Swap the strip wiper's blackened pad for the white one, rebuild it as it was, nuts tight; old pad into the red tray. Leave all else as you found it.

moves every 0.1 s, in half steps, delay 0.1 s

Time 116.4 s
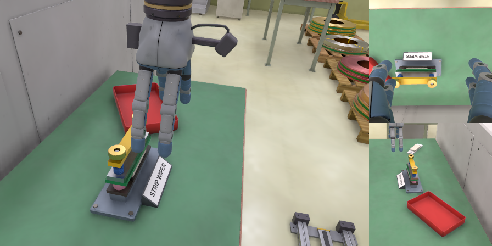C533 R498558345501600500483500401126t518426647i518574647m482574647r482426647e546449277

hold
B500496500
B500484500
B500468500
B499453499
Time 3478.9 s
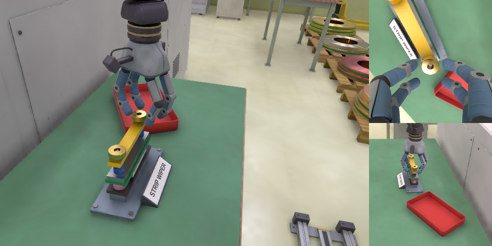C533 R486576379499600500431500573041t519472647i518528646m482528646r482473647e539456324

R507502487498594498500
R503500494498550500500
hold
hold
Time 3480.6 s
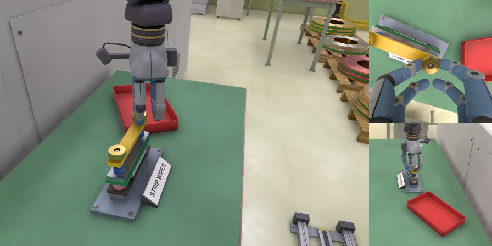C533 R488576377499600500477500597024t519481646i518521647m482509642r482492642e540455323

R498500504500470500500t500511497r500501500
R497500506502450500500t499510497i500485495m500501501r500499500
R495500509502428500500t499508498i500488497m500503502r500496502
R491500511500408500500t499506498i500490497m500505502r500494502
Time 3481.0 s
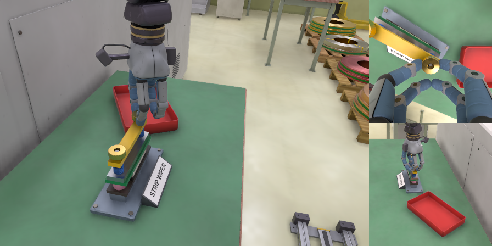C533 R487576378499600500453499588024t519481647i518521647m482508642r482493642e540456324

R489500513500396500500t499505499i500492498m500506503r500493503
R487500510502392500500t499504499i500493498m500506502r500494502
R487498508502392500500i500494499m500505502
R485500506502394500500t499504499i500495499m500504501r500497501
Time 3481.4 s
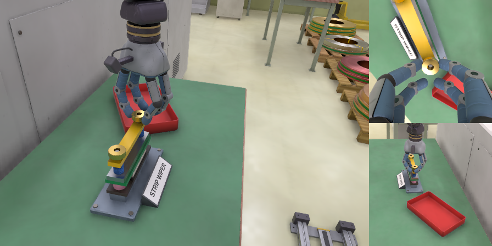C533 R485576380500600500407500536025t519480647i518521647m482514645r482486645e538457325

R484500502500394500500i500495499r500497501
R484500500502392500500m500502500
R483500496502392500500t500504498i500496498m500502500r500498500
R485500492500394502500i500496499
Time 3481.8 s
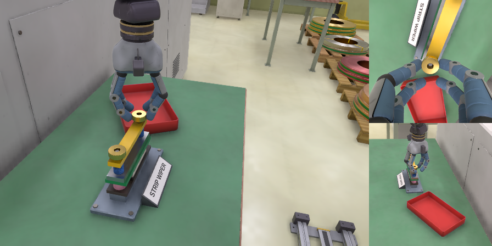C533 R482576380500600500404500472026t518480648i518521647m482517646r482483646e537458326

R485500490500394502500
R488500485500392500500t500507498i500492498m500496499r500504499
R492500485502392500500t500511497i500486496m500490497r500509497
R494500485502394500500t500516495i500482494m500485495r500514495
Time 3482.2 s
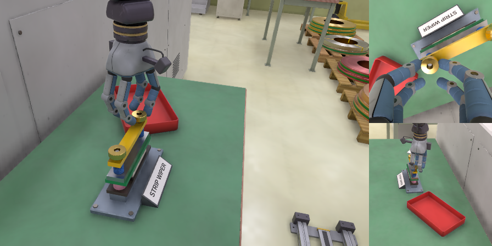C533 R479576378500600500457500410025t519479647i518520647m482517646r482484646e535458325

R498498484500394500500t499515495m500489496
R498500484500394500500t499512496i500486495m500497499r500504499
R498500484500402502500t498509497i500489496m500504501r500497501
R502500486500420502500t499507498i501491497m500506502r500494502
